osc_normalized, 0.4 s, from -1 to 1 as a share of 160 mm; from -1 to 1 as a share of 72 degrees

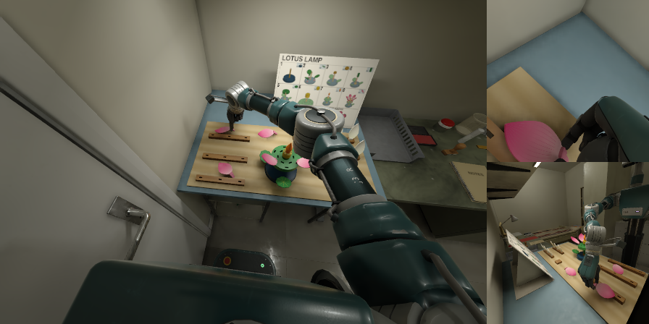R 670 129 48, -25 6 -97, 95 20 -24, 4, tips 15 32 124, 16 58 125, 6 44 72, -10 40 63, -21 39 57. Base. Head 7 58. Camera 124 7 619, 53 6 -85, 11 -99 0

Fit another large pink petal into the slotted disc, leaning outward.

[-0.015, -0.045, 0.564, -0.007, 0.004, 0.013, 1.00, 0.004, -0.019, 0.008, -0.005, 0.029, 0.014, 0.001, 0.002, -0.026, 0.000, 0.000, -0.018, 0.005, 0.007, -0.017, 0.000, 0.000, 0.000, 0.000, 0.000]
